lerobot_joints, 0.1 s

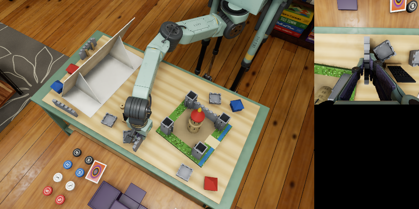R joints 27 106 -98 52 -73 94 17, 891 -7 77, 0 0 -100, 14 -99 0, 11. Torso joints 599. Base. Camera 1126 258 985, -38 -29 -88, -61 79 0
{"j1.pos": 27.0, "j2.pos": 105.8, "j3.pos": -98.0, "j4.pos": 52.3, "j5.pos": -72.6, "j6.pos": 93.7, "j7.pos": 16.9, "grip.pos": 9, "t1.pos": 599.2, "forward.pos": 0.0, "left.pos": 0.0, "turn_left.pos": 0.0}

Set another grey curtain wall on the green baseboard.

{"j1.pos": 26.5, "j2.pos": 108.7, "j3.pos": -96.0, "j4.pos": 52.5, "j5.pos": -71.5, "j6.pos": 96.9, "j7.pos": 11.2, "grip.pos": 0, "t1.pos": 599.3, "forward.pos": -0.1, "left.pos": 0.0, "turn_left.pos": 0.0}
